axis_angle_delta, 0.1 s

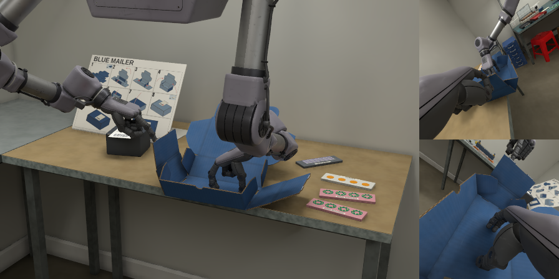R 247 -59 817, 1 0 -100, 8 100 0, 65, tips 15 7 124, 24 87 125, 5 87 125, -11 40 66, -27 38 59. L 182 204 933, 8 -23 -97, -34 91 -24, 0, tips 33 -78 95, 27 -111 121, 5 -41 64, -11 -38 58, -27 -36 55. Base. Camera -983 -604 1415, 85 42 -32, 44 -90 1

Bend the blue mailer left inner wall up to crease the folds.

right position: -0.3 -0.2 -0.7; rotation: 0.91 0.27 0.31 0.5; gripper: 6.6; thumb: 0.0 -0.2 0.0; index: 0.0 0.0 0.0; middle: 0.0 -0.1 0.1; ring: 0.0 0.0 0.0; little: 0.0 0.0 0.0
left position: 0.2 1.0 3.2; rotation: 0.79 0.30 -0.53 6.1; thumb: 0.0 0.1 0.0; index: 0.0 -0.1 0.0; middle: 0.0 0.0 0.0; ring: 0.0 0.0 0.0; little: 0.0 0.0 0.0
base: 0.0 0.0 0.0
